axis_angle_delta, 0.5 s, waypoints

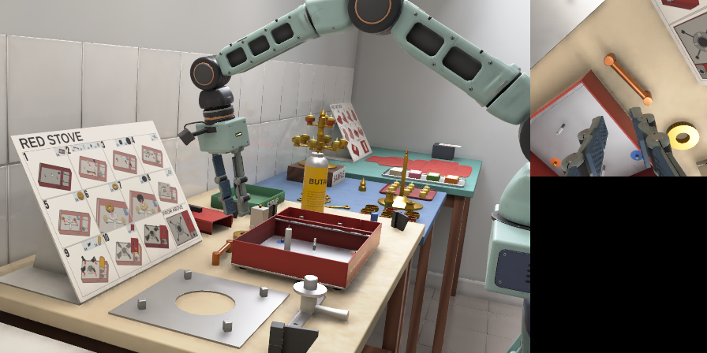R 603 -42 938, -21 -12 -97, 92 -35 -16, 32. Base. Camera 118 1029 1236, 36 -91 -19, -92 -38 8

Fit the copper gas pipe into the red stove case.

position: 3.5 2.1 -3.6; rotation: 0.13 0.34 0.93 26.9
base: -0.1 0.0 0.0
